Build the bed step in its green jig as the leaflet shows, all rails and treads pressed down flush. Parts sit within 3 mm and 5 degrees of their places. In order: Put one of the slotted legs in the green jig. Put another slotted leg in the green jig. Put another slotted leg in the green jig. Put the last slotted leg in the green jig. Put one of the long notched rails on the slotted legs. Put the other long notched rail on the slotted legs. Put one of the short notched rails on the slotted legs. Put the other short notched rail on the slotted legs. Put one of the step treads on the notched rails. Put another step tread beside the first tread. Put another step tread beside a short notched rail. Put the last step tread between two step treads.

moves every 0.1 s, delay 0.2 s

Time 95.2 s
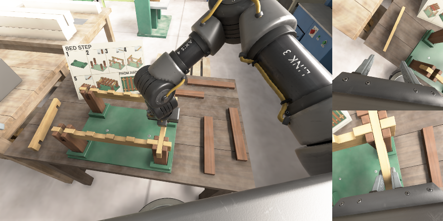C553 R500636339505594534599500485017e537532337 L351614316492594533597500525072e341543235 E490553

hold
R500503500
R500501500500500500518
hold
hold
R501499499
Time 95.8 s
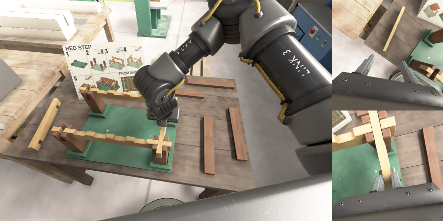C553 R500636339505594534599500485026e537531337 L350614316492594533597500525072e341543235 E490553

R501499499
hold
hold
R500495500 L500502505500501500493
R500489500e500487497 L499506511500501500485
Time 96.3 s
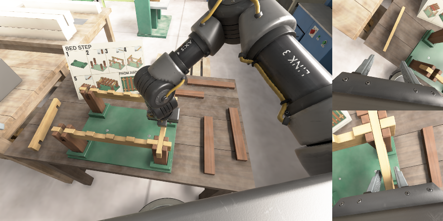C553 R500636339505594534599500485035e537531337 L350614316492594533597500525072e341543235 E490553

R500478500 L497511521500502500500
R502469501 L496515531499504500493
R507464502 L495520541499505500500
R515464504500499500500 L494524548499506500492
R526471506500497500500 L493526552499506500500
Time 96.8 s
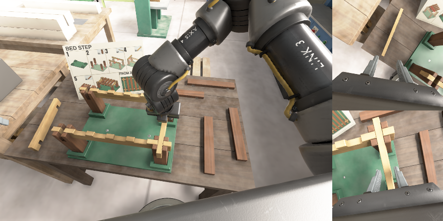C553 R501625339505594534599500485035e540521335 L349620328494594533598500520050e343542247 E490553

R536479507499496499500 L494526553499506500494
R545490509499495499500 L494525552500506501500e523507554
R552495511500495500500 L494525551500506501500
R556498511500495500500e564498499 L494522546500506501500
R556498511500495500500e567500495 L496518539500505500500
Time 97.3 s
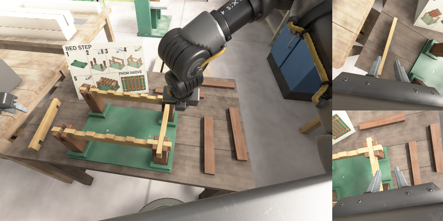C553 R519616343503594534600500492035e562514335 L346633353497595531600500510036e354545274 E490553

R554498511500495500500e568503491 L496512528500503500500
R554498511500494500500e571507486 L497508517500502500500
R555498511500494499500 L498504508
R553498510500495499500
R546498508500496500500e563519476
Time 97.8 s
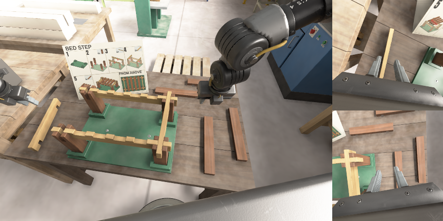C553 R546615348500594534600500502035e597516329 L344639366499595530600500504036e364552288 E490553

R539498507500496500500e553521477
R528499506
R517499504
R507500502
hold
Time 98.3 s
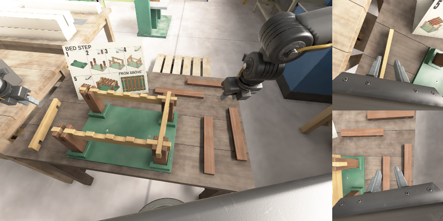C553 R563614352498594534600500507035e619523320 L344639366499595531600500504036e364552289 E490553

R500500500500499500500
hold
R501500500500500500500 L501499500
hold
hold
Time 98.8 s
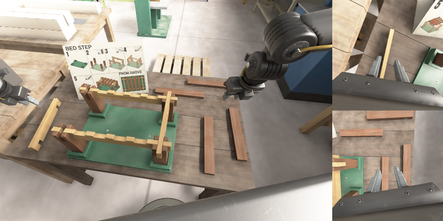C553 R564614352497594534600500508035e620524319 L344639366499595531600500504036e364552288 E490553

L500500500
hold
hold
L501505498
L501512496
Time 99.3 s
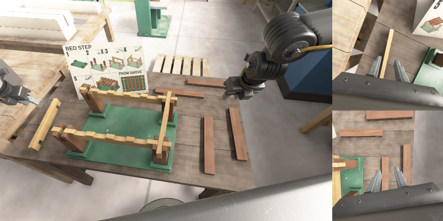C553 R564614352498594534600500508035e620524319 L344639366499595531600500504036e364552288 E490553

L500523491
L500532489
L500539488
L501541491501500500500
L500542495
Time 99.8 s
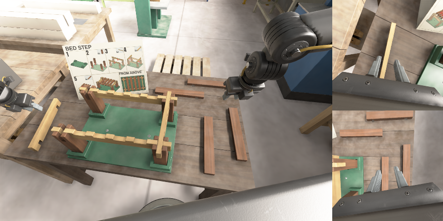C553 R564614352498594534600500508035e620524319 L344651362499595530600500504036e363558287 E490553

L500539498
L500535500
L501529500
L500520500
L500512499
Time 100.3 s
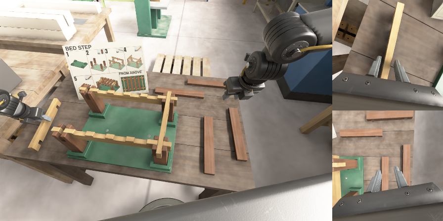C553 R564614352498594534600500508035e620524319 L344670361499595531600500504036e367571289 E490553

L499505500
hold
hold
L500499500500500500464
hold
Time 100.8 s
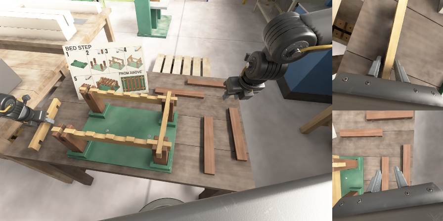C553 R564614352498594534600500508035e620524319 L344673361499595531600500504036e369574289 E490553

hold
hold
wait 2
L500495500
L500488500
L500475500
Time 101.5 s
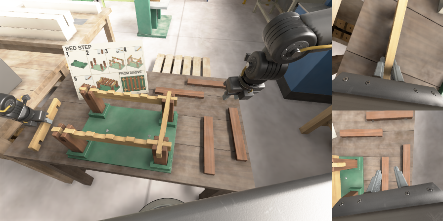C553 R564614352498594534600500508035e620524319 L344673361499595531600500504018e368574289 E490553

L501464499
L500451499
L501445499
L503443500
L509446500500501500500
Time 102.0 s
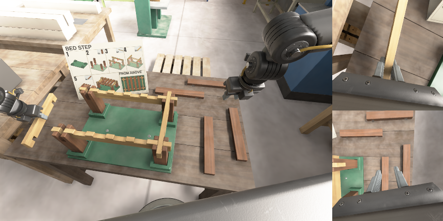C553 R564614352498594534600500508035e620524319 L344657361499595531600500504018e361560285 E490553

L518452498500502500500
L528460496499503500500
L540468495499503500500
L549475494500504500500e498481495
L555479493500505500500e499483496
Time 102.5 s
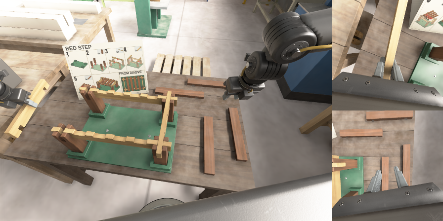C553 R564614352498594534600500508035e620524319 L352633360499595531600500501018e357546279 E490553

L556480493500505499500e503485502
L557480493500505499500
L556481493499505499500
L556481493499506500500
L554482493500505500500
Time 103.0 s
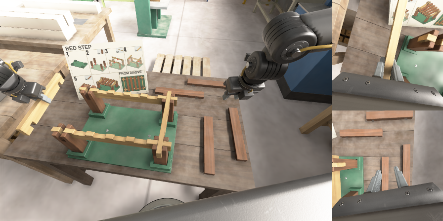C553 R564614352498594534600500508035e620523319 L379623356501595532600501494018e358539280 E490553

L549488494500504500500
L541496495500504499500
L529506496
L518512497
L508513498500501500500e504502505
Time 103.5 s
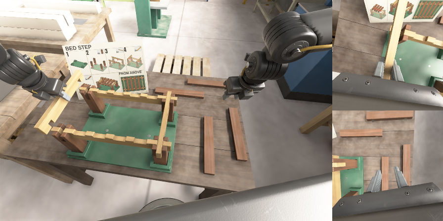C553 R564614352498594534600500508035e620523319 L402617353504595531599500486018e363536286 E490553

L503510499e503503504
L501505500e501503502
Le500503501
hold
hold
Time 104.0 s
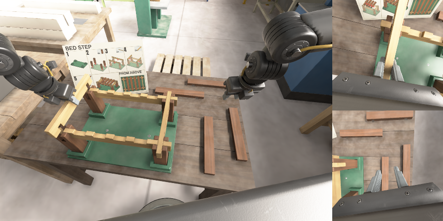C553 R564614352498594534600500508035e620524319 L406622352504595531599500485018e364538288 E490553

hold
L500500500
L500503500
L499505500
L499506500
L500506500
L501506499
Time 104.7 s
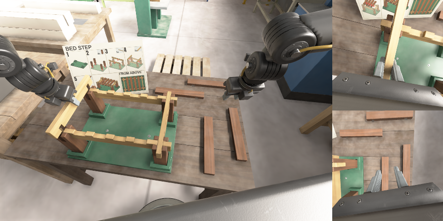C553 R564614352498594534600500508035e620524319 L406624353504595531599500485018e364539288 E490553

L501506499
L500506499
L500506500
L500505500
L500505500
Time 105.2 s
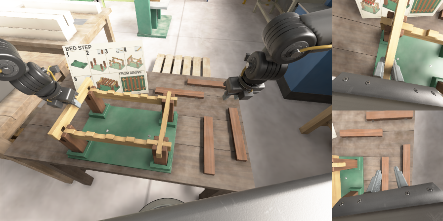C553 R564614352498594534600500508035e620524319 L406627352504595531599500485018e364541288 E490553

L500505500
L500506500
L500506500
L500506500
L500505500
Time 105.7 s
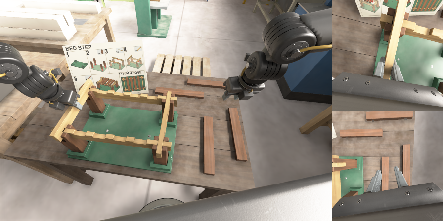C553 R564614352498594534600500508035e620524319 L406630353504595531599500485018e364543288 E490553

L500506500500500500500
L500506500
L500506500
L500506500
L500505500
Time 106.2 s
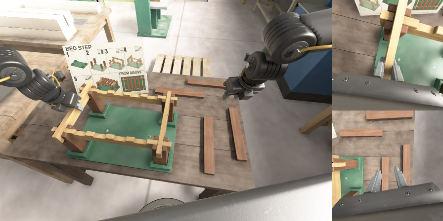C553 R564614352498594534600500508035e620524319 L406634353504595531599500485018e365545289 E490553

L500505500
L500505500
L500506500
L500506500
L500507500
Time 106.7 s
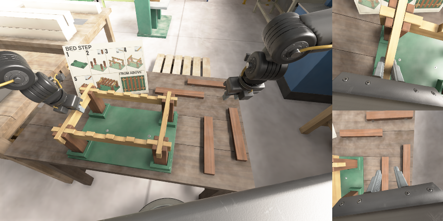C553 R564614352498594534600500508035e620524319 L406636353504595531599500485018e365547289 E490553

hold
hold
L500504500
L500501500500500500518
hold
hold
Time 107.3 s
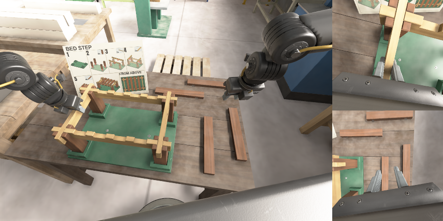C553 R564614352498594534600500508035e620524320 L406636353504595531599500485018e365547290 E490553

hold
L500499499
hold
hold
hold
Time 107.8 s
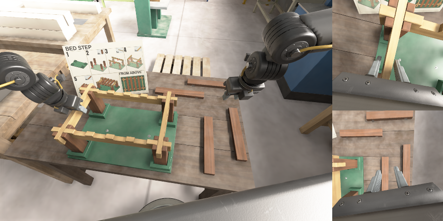C553 R564614352498594534600500508035e620524319 L406637353504595531599500485036e365547289 E490553

hold
R503503500500501500508 L500495500
R507506500499501500516 L500489500e501490500
R515513501498503500500 L500478500
R522520502498504500513 L500469499
R530528503497506500500 L495463496500498500500
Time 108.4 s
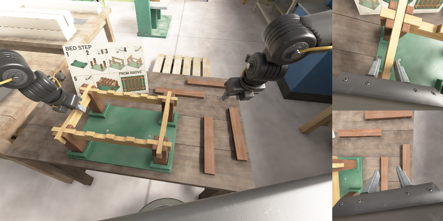C553 R567616352498594533600500506051e622525318 L406632353504595531599500485036e365543289 E490553

R535533503497507500504e525533487 L488464492500497500500
R538534503496508500500 L479471485500496500500
R538534503496508500500 L469479479500494500500
R532530503497507500500 L461488474500492500500
R526525502498506500500e514522488 L455495471500490500500
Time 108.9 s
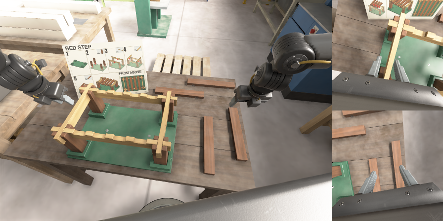C553 R583632354502596527600500494064e632539312 L398617347503595532600500491036e359535280 E490553

R518516501499504500500 L452499468500490500500
R512510501499503500500 L452499468501490500500e478504455
R506505501 L453498468501490500500
L453498468501490500500
L453498468500490500500
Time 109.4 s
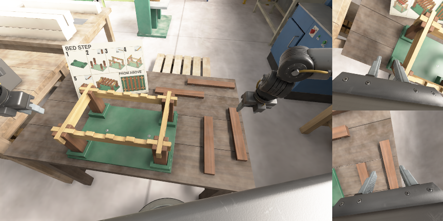C553 R592640354503597524599500487064e636546309 L375615332497594533600500508036e347537258 E490553

L454498470500491500500
L460499474500492500500
L467499478500493500500
L477499484500495501500
L486499490500497501500
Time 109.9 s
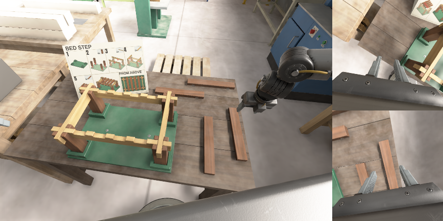C553 R592640354503597524599500487064e636546309 L354614319493594533597499522036e342543239 E490553

L493500495
L498500499500499500500
hold
hold
hold
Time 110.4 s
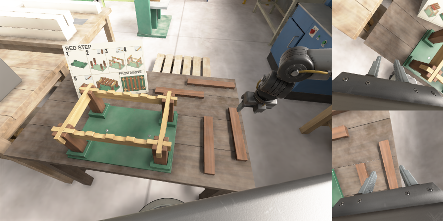C553 R592640354503597524599500487064e636546309 L350614316492594533597500525036e341544235 E490553

R499504496
R499510492
R498521486
R498530482
R498538484500500501500
R499541488
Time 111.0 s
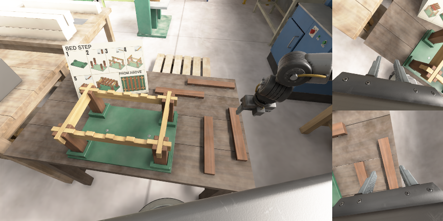C553 R592646351504597524599499487064e636550309 L350614316492594533597500525036e341544235 E490553

R500542494
R500541498
R500536500e494524503
R500530500e496521501
R500521499
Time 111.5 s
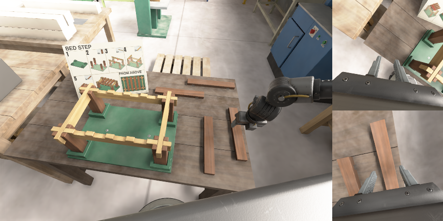C553 R591666347503597524599500488064e634561311 L350614316492594533597500525036e341544235 E490553

R499512500
R499505500
hold
hold
R501500500500500500467
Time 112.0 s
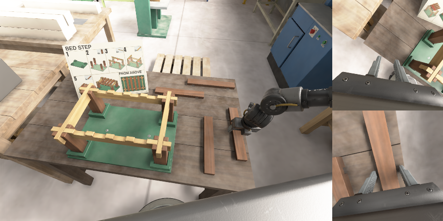C553 R591674347503597524599500488064e633565311 L350614316492594533597500525036e341544235 E490553

hold
hold
hold
hold
hold
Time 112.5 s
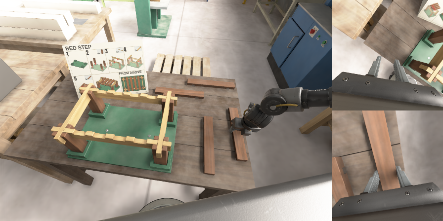C553 R591674347503597524599500488045e633565311 L350614316492594533597500525036e341544235 E490553

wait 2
R500494500
R499488500
R496478500
R492470499
R484462500
R475459499
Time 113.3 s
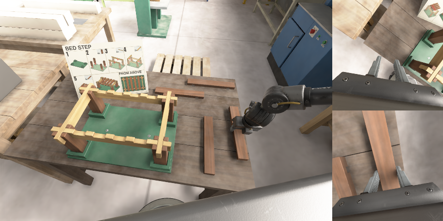C553 R590668347503597524599500488045e634562310 L350614316492594533597500525036e341544235 E490553

R465460499e479480522
R457462499e470478530 L499500500
R454464499e464477534
R453465499e459476533
R453465499
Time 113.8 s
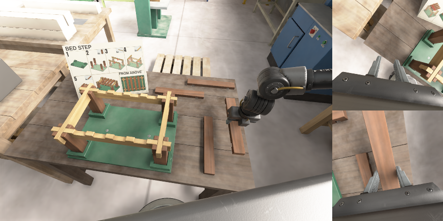C553 R573648346503597524599500487045e624552321 L350614316492594533597500525036e341544235 E490553

R453466498e452469528
R453465498e449462524
R453465498e446461520
R453465498500501500500e446457514
R453465498e447457508
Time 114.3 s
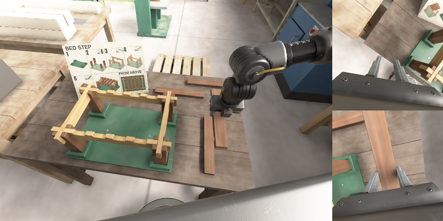C553 R552632346503597524599500487045e601535334 L350614316492594533597500525036e341543235 E490553

R453468498
R452471498
R450478498e450480502
R448484499500500500500e444477498
R445492499e441483497
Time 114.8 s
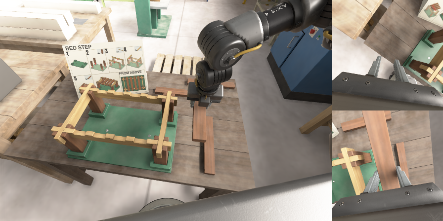C553 R529617345503597524599500486045e576520337 L350614316492594533597500525036e341544235 E490553

R443497499500500500500e441493496
R442500498e444502496
R443501498e446505494
R443501498e447506492
R442501498e447508489
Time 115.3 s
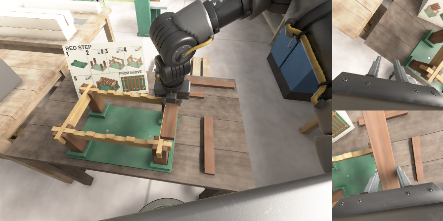C553 R501614344504597524599499486045e548516335 L350614316492594533597500525036e342544235 E490553

R443501497e448509486
R445503498e451510484
R451507498
R460512499501501501500
R473516499
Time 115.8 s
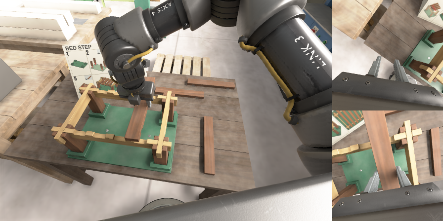C553 R473615344504597523599499486045e523521328 L350614316492594533597500525036e341544235 E490553

R484517500
R493515500500500500500
R498511500
R501506500e499508502
Re502505503
